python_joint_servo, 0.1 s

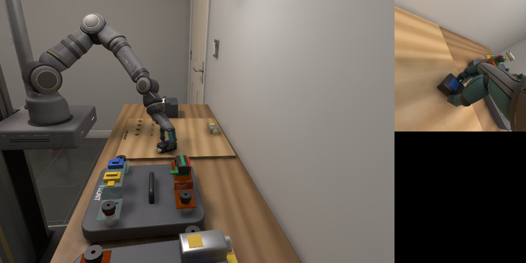R joints -39 47 -58 113 27 17 34, 496 -147 37, 0 0 -100, 52 -86 0, 34, tips 13 14 105, 20 60 106, 5 60 106. Torso joints 576. Base. Camera 479 -910 424, 15 90 -40, 99 -14 5
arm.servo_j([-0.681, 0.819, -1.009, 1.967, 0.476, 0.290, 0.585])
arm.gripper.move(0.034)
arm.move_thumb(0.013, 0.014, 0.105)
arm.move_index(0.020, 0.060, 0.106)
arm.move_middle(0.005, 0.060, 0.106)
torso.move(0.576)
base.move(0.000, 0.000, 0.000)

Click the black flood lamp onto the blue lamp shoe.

arm.servo_j([-0.681, 0.818, -1.007, 1.968, 0.477, 0.287, 0.585])
arm.gripper.move(0.016)
arm.move_thumb(0.015, 0.039, 0.099)
arm.move_index(0.019, 0.050, 0.103)
arm.move_middle(0.005, 0.050, 0.101)
